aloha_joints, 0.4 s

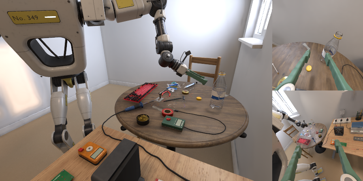R joints 90 52 -28 138 -65 18 -67, 420 -98 485, 9 88 -47, 95 -23 -24, 124. L joints 32 99 -67 106 11 -58 -43, 368 843 146, 42 76 -50, 88 -47 3, 56. Torso joints 451. Camera 991 287 415, -90 21 -39, 25 96 -7
[0.562, 1.720, -1.165, 1.858, 0.190, -1.019, -0.756, 0.45, 1.563, 0.909, -0.484, 2.407, -1.141, 0.320, -1.174, 1.00, 0.451]

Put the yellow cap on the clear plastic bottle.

[0.605, 1.688, -1.153, 1.770, -0.155, -0.799, -0.524, 0.45, 1.563, 0.910, -0.484, 2.407, -1.141, 0.320, -1.175, 1.00, 0.451]
